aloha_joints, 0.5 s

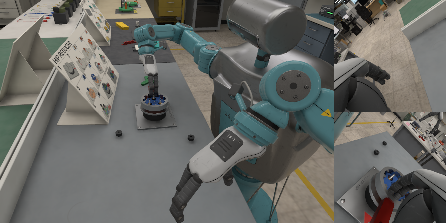R joints 105 108 -73 133 128 -71 -44, 341 -328 932, 3 4 -100, 37 93 5, 67, tips 15 6 125, 24 88 126, 6 88 125. L joints 125 52 -72 111 81 -97 57, 541 232 1061, 1 0 -100, -100 0 -1, 96, tips 15 12 123, 21 -106 124, 4 -106 125. Torso joints 155. Base. Camera 731 395 1409, -44 -68 -58, -85 52 3
[2.181, 0.913, -1.257, 1.939, 1.406, -1.690, 0.986, 1.00, 0.015, 0.012, 0.123, 0.021, -0.106, 0.124, 0.004, -0.106, 0.125, 1.829, 1.877, -1.267, 2.322, 2.232, -1.241, -0.766, 0.69, 0.015, 0.006, 0.125, 0.024, 0.088, 0.126, 0.006, 0.088, 0.125, 0.155, 0.000, 0.000, 0.000]

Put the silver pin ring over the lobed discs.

[2.181, 0.914, -1.257, 1.939, 1.406, -1.690, 0.986, 1.00, 0.015, 0.012, 0.123, 0.021, -0.106, 0.124, 0.004, -0.106, 0.125, 1.829, 1.879, -1.266, 2.325, 2.233, -1.239, -0.764, 0.77, 0.015, 0.002, 0.125, 0.024, 0.091, 0.125, 0.005, 0.092, 0.125, 0.155, 0.000, 0.000, 0.000]
